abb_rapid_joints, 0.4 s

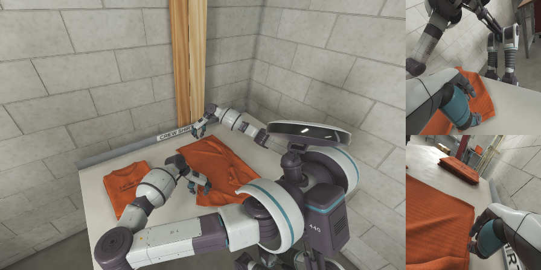R joints 95 18 -46 57 79 -81 -55, 921 -66 69, 1 0 -100, 18 98 0, 13, tips 22 41 153, 30 74 155, 6 74 154. L joints 102 72 -80 126 -62 73 105, 459 221 87, -2 -4 -100, 54 84 -5, 42, tips 21 -27 153, 30 -89 155, 6 -89 154. Torso joints 388. Base. Camera -85 572 1004, 66 -44 -61, -54 -84 2
T_ROB_R: MoveAbsJ [95.5,18.2,-45.7,56.8,79.4,-80.8,-54.7], vmax, fine, tool0;
T_ROB_R: g_MoveTo 12.6;
T_ROB_R: Set_thumb [21.6,41.2,153.2];
T_ROB_R: Set_index [29.6,74.2,155.0];
T_ROB_R: Set_middle [5.8,74.3,154.3];
T_ROB_L: MoveAbsJ [101.6,71.5,-80.2,126.3,-61.9,73.3,105.1], vmax, fine, tool0;
T_ROB_L: g_MoveTo 42.2;
T_ROB_L: Set_thumb [20.9,-26.6,153.0];
T_ROB_L: Set_index [29.8,-89.3,154.6];
T_ROB_L: Set_middle [5.7,-89.3,154.4];
Set_torso [388.2];
Set_base [0.0,0.0,0.0];

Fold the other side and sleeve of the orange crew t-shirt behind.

T_ROB_R: MoveAbsJ [97.0,18.2,-46.9,59.4,80.2,-81.4,-51.1], vmax, fine, tool0;
T_ROB_R: g_MoveTo 12.5;
T_ROB_R: Set_thumb [21.7,41.3,153.2];
T_ROB_R: Set_index [29.6,74.9,154.9];
T_ROB_R: Set_middle [5.9,74.9,154.6];
T_ROB_L: MoveAbsJ [103.6,71.6,-82.3,126.3,-61.5,72.7,104.8], vmax, fine, tool0;
T_ROB_L: g_MoveTo 42.4;
T_ROB_L: Set_thumb [21.0,-26.4,153.1];
T_ROB_L: Set_index [29.8,-89.4,154.6];
T_ROB_L: Set_middle [5.8,-88.8,154.4];
Set_torso [387.3];
Set_base [0.1,0.0,0.0];
